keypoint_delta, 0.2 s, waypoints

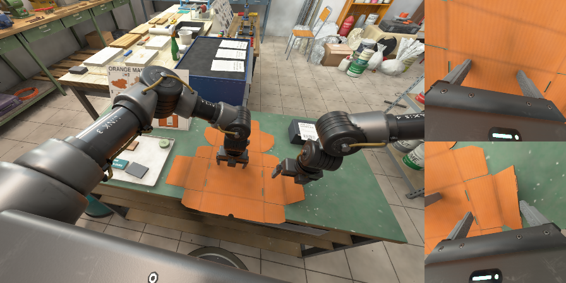R 289 554 290, 2 98 20, 98 2 -18, 102. L 84 618 390, 3 98 17, 98 0 -18, 100. Base. Head 12 50. Camera 634, 0 76 65, 100 0 0

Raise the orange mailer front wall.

R465502508496494505486503506 L500512502501499498501501498 B500500500
